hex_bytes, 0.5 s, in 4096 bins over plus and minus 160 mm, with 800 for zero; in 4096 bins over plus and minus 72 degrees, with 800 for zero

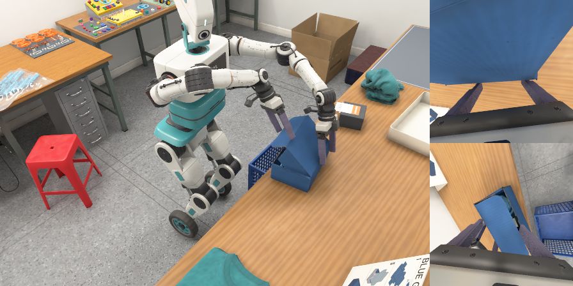R 236 871 1011, 42 87 -26, -29 41 87, 105. L 421 982 977, 11 94 -31, 57 20 80, 110. Base. Camera 1058, -4 67 74, 100 6 0

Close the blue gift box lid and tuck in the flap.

7D27B3AB67ED8127FC2FA800800800800800800252800800800
